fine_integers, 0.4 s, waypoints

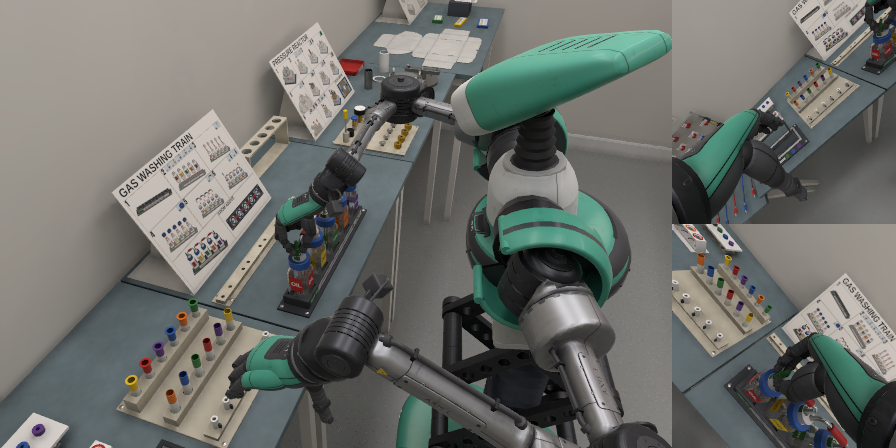R 483 -14 161, 1 0 -100, 99 15 1, 6, tips 16 35 124, 24 55 126, 6 56 125, -10 41 60, -22 40 54. L 378 433 298, -1 0 -100, -94 34 1, 96, tips 15 12 123, 21 -106 124, 4 -106 125, -13 -107 122, -28 -104 102. Base. Camera 231 828 908, 15 -77 -62, -98 -18 -2
48288,-1413,16105,20402,23799,85,571,1559,3485,12390,2415,5478,12568,613,5633,12509,-1034,4127,6009,-2176,4015,5399,37785,43277,29800,18011,-25627,-32,9600,1511,1201,12308,2107,-10573,12421,399,-10627,12528,-1252,-10684,12157,-2814,-10442,10219,0,0,0

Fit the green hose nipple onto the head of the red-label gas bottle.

48288,-1413,15905,20401,23820,66,911,1537,3245,12396,2398,5700,12566,615,5847,12496,-957,4049,6056,-2137,4013,5377,37762,43263,29806,18070,-25596,-18,9600,1511,1201,12308,2107,-10572,12421,399,-10627,12528,-1252,-10684,12157,-2815,-10442,10219,2,-14,-1
